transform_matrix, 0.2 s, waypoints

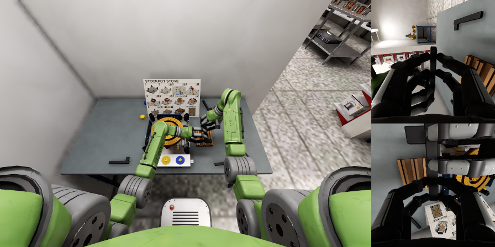R 536 -121 194, 0 34 -94, 0 94 34, 11, tips 18 -14 145, 18 14 145, -18 14 145, -18 -13 145. L 468 -112 188, 0 -94 -34, 1 34 -94, 10, tips 19 13 147, 18 -13 147, -18 -13 147, -18 12 148. Base. Head 0 55. Camera 106 -1 845, 57 0 -82, 0 -100 0
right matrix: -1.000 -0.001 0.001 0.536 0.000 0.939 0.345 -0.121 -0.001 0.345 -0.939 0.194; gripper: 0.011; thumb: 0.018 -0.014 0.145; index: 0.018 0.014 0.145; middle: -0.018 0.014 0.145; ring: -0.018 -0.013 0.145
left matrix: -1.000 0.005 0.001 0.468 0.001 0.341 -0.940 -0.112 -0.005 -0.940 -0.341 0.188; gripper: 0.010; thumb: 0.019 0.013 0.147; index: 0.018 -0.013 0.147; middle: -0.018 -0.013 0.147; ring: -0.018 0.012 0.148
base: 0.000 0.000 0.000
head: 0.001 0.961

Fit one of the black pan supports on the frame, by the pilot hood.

right matrix: -1.000 0.001 -0.001 0.536 0.000 0.939 0.345 -0.121 0.001 0.345 -0.939 0.194; gripper: 0.000; thumb: 0.018 0.011 0.132; index: 0.018 -0.020 0.125; middle: -0.018 -0.020 0.125; ring: -0.018 0.019 0.126
left matrix: -1.000 0.005 0.001 0.468 0.001 0.340 -0.940 -0.112 -0.006 -0.940 -0.340 0.188; gripper: 0.000; thumb: 0.019 -0.011 0.134; index: 0.018 0.020 0.127; middle: -0.018 0.020 0.127; ring: -0.018 -0.021 0.126
